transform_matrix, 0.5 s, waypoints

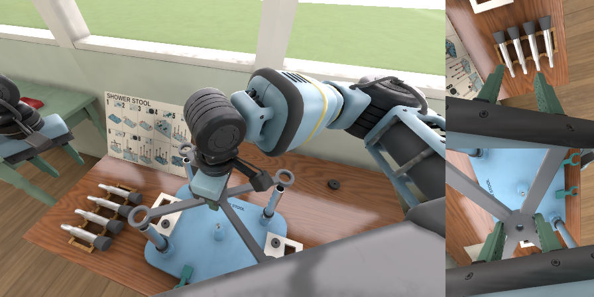R 354 -53 295, 0 -1 -100, -83 56 -1, 43. L 518 299 303, -1 -1 -100, -48 88 0, 45. Base. Camera 171 -18 653, 65 -16 -74, -24 -97 0
right matrix: -0.561 -0.828 0.005 0.354 -0.828 0.561 -0.014 -0.053 0.009 -0.012 -1.000 0.295; gripper: 0.043
left matrix: -0.877 -0.481 -0.010 0.518 -0.481 0.877 -0.006 0.299 0.012 -0.001 -1.000 0.303; gripper: 0.045
base: 0.000 0.000 0.000

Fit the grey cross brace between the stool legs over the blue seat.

right matrix: -0.561 -0.828 0.004 0.351 -0.828 0.561 -0.007 -0.042 0.003 -0.007 -1.000 0.282; gripper: 0.033
left matrix: -0.877 -0.481 -0.011 0.518 -0.481 0.877 -0.006 0.298 0.012 0.000 -1.000 0.303
